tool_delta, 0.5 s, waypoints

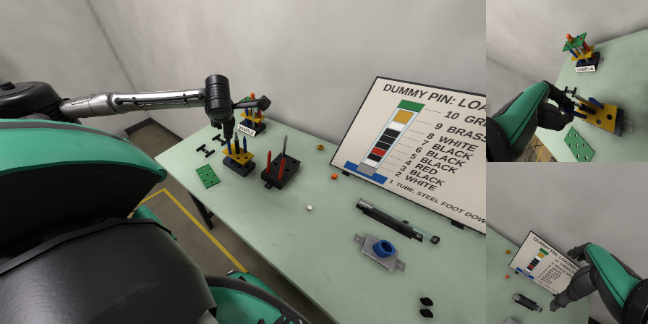R 398 27 276, 0 100 0, 62 0 78, 96, tips 15 -12 123, 21 106 124, 4 106 125, -13 107 122, -28 104 102. L -68 338 435, -8 100 4, 8 5 -100, 2, tips 15 -38 124, 24 -54 125, 7 -56 126, -10 -43 56, -22 -42 51. Base. Head 39 43. Camera 1341, -4 73 68, 100 5 0

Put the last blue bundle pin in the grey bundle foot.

R500500500 L502501516500500500498t498483493i498505498m499514492r500500500l501501500 B500500500
